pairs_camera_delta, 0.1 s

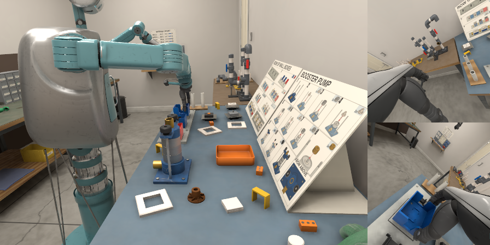R 10 -82 1250, 7 95 31, 13 -32 94, 70, tips 15 4 124, 21 88 125, 4 89 125. L -146 -371 1467, 7 95 32, -88 21 -42, 96, tips 15 12 123, 21 -106 124, 4 -106 125. Base. Camera 382, -7 -95 -31

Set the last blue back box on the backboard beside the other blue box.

R: position x=+1 y=+3 z=+0 rotation rx=+0.1 ry=-0.2 rz=+0.7 grip=-15 thumb thumb_x=+1 thumb_y=+22 thumb_z=-1 index index_x=+0 index_y=-15 index_z=+0 middle middle_x=+0 middle_y=-7 middle_z=-1 | base forward=+0 left=+0 turn_left=+0.0
